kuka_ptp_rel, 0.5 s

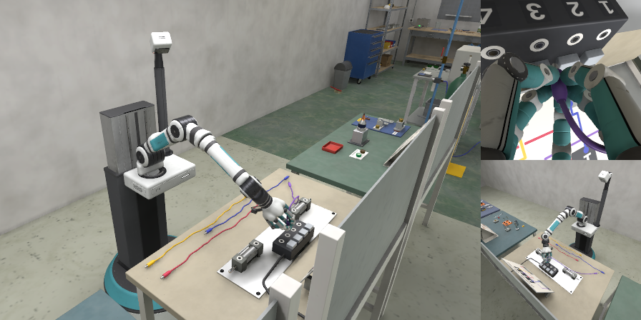R joints 3 45 68 45 46 -77, 840 90 114, 46 49 -74, 50 55 67, 9, tips 0 -16 143, 11 -3 146, 6 8 144, -5 10 143, -13 -4 147. Torso joints 558. Base. Camera 1399 -951 1009, -55 69 -46, 77 64 3

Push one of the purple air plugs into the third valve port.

PTP_REL {A1 -3.58, A2 5.73, A3 -15.31, A4 -22.14, A5 12.33, A6 19.03}
GRIP(0.0)
